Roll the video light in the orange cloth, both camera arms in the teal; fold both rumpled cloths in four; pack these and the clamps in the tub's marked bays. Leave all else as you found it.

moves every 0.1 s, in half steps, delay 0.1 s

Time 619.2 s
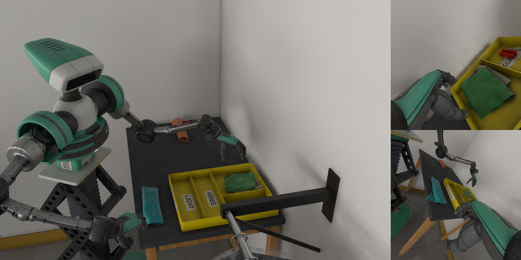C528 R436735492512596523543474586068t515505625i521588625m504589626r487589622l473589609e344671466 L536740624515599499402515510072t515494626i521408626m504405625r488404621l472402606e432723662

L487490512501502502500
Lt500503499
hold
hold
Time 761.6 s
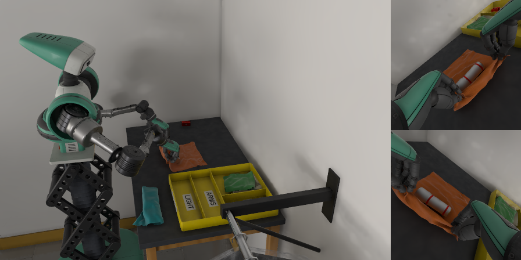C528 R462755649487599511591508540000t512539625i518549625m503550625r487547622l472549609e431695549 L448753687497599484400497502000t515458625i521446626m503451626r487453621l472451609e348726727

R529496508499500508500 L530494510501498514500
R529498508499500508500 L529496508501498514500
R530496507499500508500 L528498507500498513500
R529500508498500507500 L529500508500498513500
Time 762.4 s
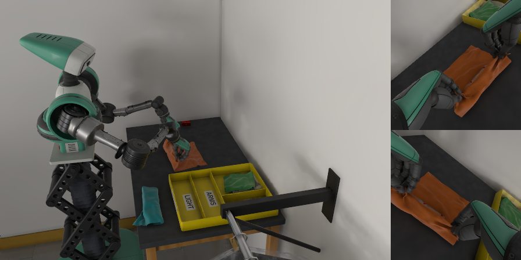C528 R472755652476597508590519540000t512539625i518550625m503550625r487547622l472549609e435693557 L459753691479596484402479500000t515458625i521445626m503451626r487453621l472451609e368725725

R525510506496502508500 L525510506500498513500
R520510507496502508500 L522512506500498513500
R518514507498500507500 L520514507500498510500
R515516506498500507500 L518516507500498507500
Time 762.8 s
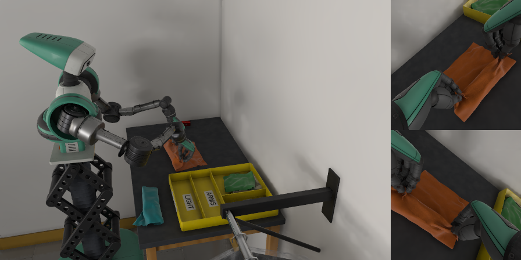C528 R477757654469595506588527538000t512539625i518550625m503550625r487547622l472549609e437693562 L464756692469594484405468499000t515458625i521445626m503451626r487453621l472451609e377723722

R514518505496500505500 L514518505500498507500
R511516504498500504500 L511516504500498507500
R508512501497500502500 L510512503
R504506499498500501500 L506508501500500503500
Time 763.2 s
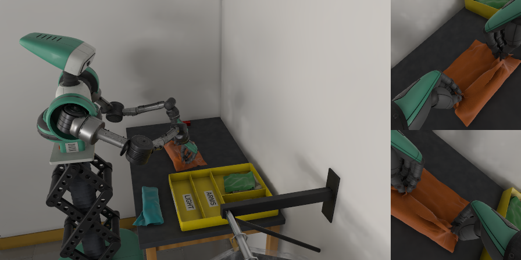C528 R479761655465594504587531538000t512539625i518550625m503550625r487547622l472549609e438694567 L467759693464592483407463498000t515458625i521445626m503451627r487453621l472451609e381722721

L500502500
hold
hold
hold
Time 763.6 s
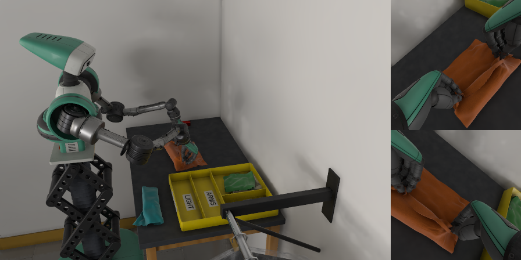C528 R480761654465594503587531538000t512539625i518550625m503550625r487547622l472549609e438694567 L467760693463591483407462498000t515458625i521445626m503451627r487453621l472451609e382722720

R503506500503500500500 L504506502499498498500
R504510502505502504500 L507512502496496498500
R504514499505502504500 L507516502496496501500
R503512500504502502500 L504516502496498501500
R502514499504502502500 L503516500497498502500
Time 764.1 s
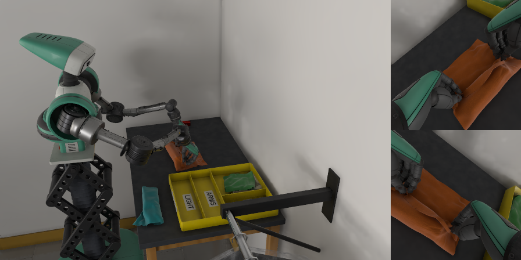C528 R480763655464593506587531538000t512539625i518550625m503550625r487547622l472549609e437695567 L468762694464591481407463497000t515458625i521445626m503451627r487453621l472451609e382722720

R501512502e499500498 L500516500497498502500
R500508500503500500500 L502510499
hold
hold
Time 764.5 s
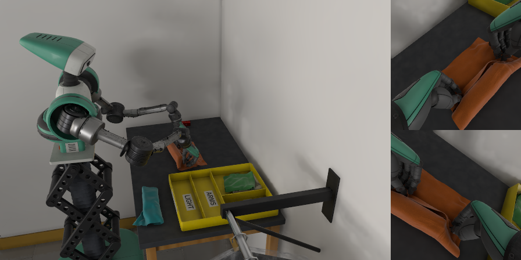C528 R481765655463593508587531538000t512539625i518550625m503550625r487547622l472549609e437696567 L469764694463590479408461497000t515458625i521445626m503451627r487453621l472451609e382723719

R500498500
hold
Rt505519492i502488495m501496498r500502500l500502500 Lt502481492i499510496m501506496r500498501l500499501
R503500500t504506497i503499499m501505500r500509500l499506500 L501500502t501495497i499501498m501496498r500491501l498493501
R504500502t502492499i502513500m500513500r499516500l499516501 L504500502t500510499i499491499m501486499r500484501l499484501
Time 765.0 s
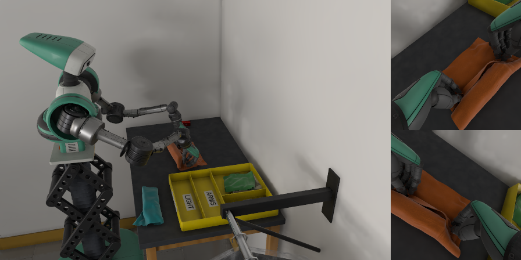C528 R481765655463592509587531538000t513539625i520549625m504550625r487548622l472550609e437696567 L469765694463590479408461497000t516458625i522445626m503450626r487452622l472450610e382723719

R507498502t502488500i500517501m500513500r500519501l500518500 L507498502t499516500i500488500r500483500l500482500
R507498502t502485501i499519500m500512501r500512500l501512500 L507498502t499517501i500488501m500486500l501490499
R507498502t500492501i500509500l501506499 L507498502t500509501i500494501m500493500r500493499l501494499
R507498502t500498500i500502499m500503500 L507498502i500499500
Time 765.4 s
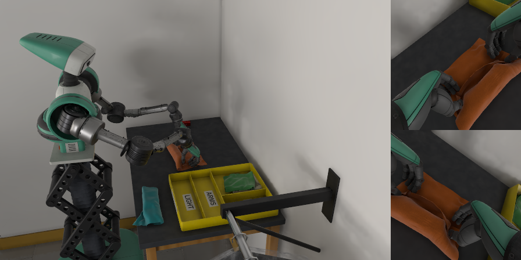C528 R482765655463592509587531538025t515527624i521568626m504565626r487567622l472568610e437696568 L470765694463590478408461497025t515473624i521433626m504434625r487434622l472433609e383722719

R508498504 L508498501l501498500
R510496503i500499500 L508496501t500499500
R510494503 L510492503
R510488503 L509486506
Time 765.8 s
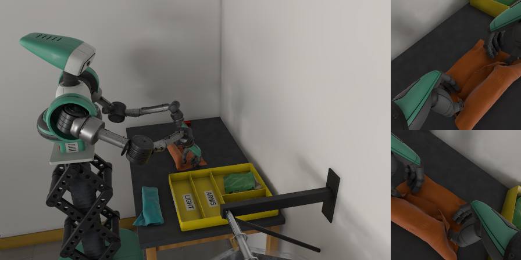C528 R484765656463592509587531538026t515526624i521568625m504567625r487568622l472569609e437696570 L472764695463590479408461497026t515474625i521433625m504432625r487432621l473430609e384722718

R508480504 L508480504
R507468502 L507470502
R503458500 L503458500
R502462499 L500462500
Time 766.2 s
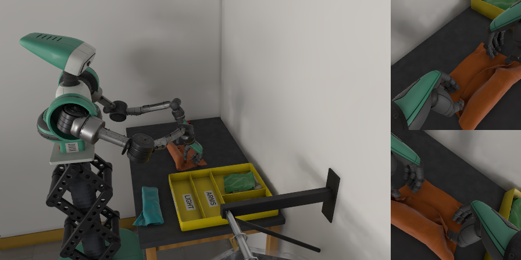C528 R485760656463592509587531538026t515526624i521568625m504567625r487568622l472569609e438694570 L474759695463590479408461497026t515474625i521433625m504432625r487432621l473430609e386720719

R500480500 L498480501
R500494500 L500494500
hold
hold
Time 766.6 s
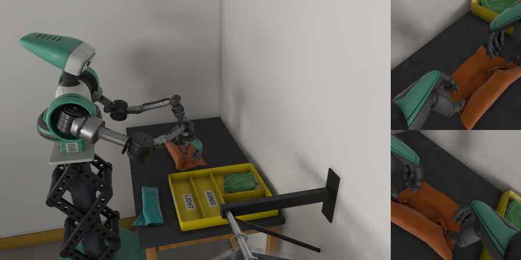C528 R485756656463592509587531538026t515526624i521568625m504567625r487568622l472569609e439692569 L473756695463590479408461497026t515474625i521433625m504432625r487432621l473430609e387719719

R498490491500498497500 L498494494502498493500t500502500i500498500m500498500r500498500l500497500
R498480484500496493500 L493488488505496486500t500508500i500492500m500492500r500493500l500492500
R497468472500492490500 L488482481509492478500t500513500i500487500m500487500r500487500l500487500
R493466468500490487500 L486480475511490474500t500515500i500486500m500486500r500486500l500487500
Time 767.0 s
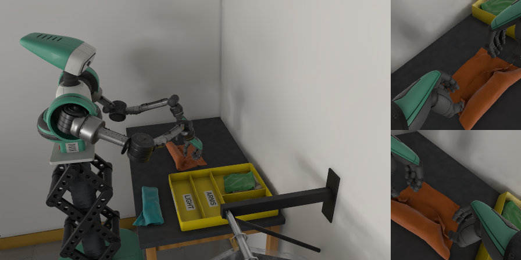C528 R485754654466594508587529540026t515526624i521568625m504567625r487568622l472569609e439692567 L473754694469593480406467494036t515478625i521427626m504427625r487427621l472425609e385720720

R492468463500488487500 L486484471511490472500
R492472463502488489500e491484452 L484492472512492473500l500496500
R490476460502486489500e489482448 L483498470512492473500
R486480458502484489500e485484446 L482500469512490476500
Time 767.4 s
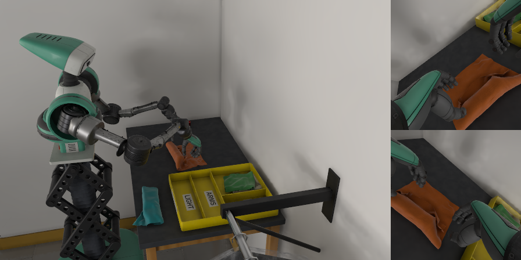C528 R484747647474596506586520547026t515526624i521568625m504567625r487568622l472569609e437689558 L471752689489598486402487486059t515491625i521416626m504416625r487415621l472413609e377725720

R482484456502484489500 L479502468512490476500
R479484456502484489500 L479502468512492476500
R476486455502484489500 L477504470513492478500
R476486455502482489500 L478502471515492476500
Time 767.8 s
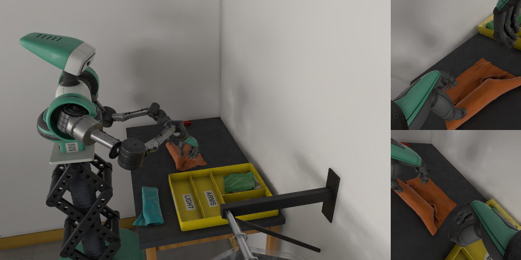C528 R481744638482598505581513557026t515526624i521568625m504567625r487568622l472569609e433686547 L467752682507600494402506479060t515491625i521416626m504416625r487415621l472413609e368728719

R476488455502482489500 L481504472514490475500
R475488456502484489500 L484504472512492476500
R473488458503484488500 L486506475510492477500
R472486456503482488500 L490506480512492479500
